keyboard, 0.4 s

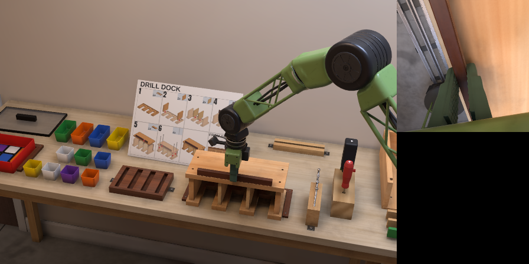R 122 1090 1461, 0 100 0, 25 0 97, 13. Base. Camera 1224, 0 53 85, 100 -1 0

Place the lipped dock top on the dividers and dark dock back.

> f2 k1 z14
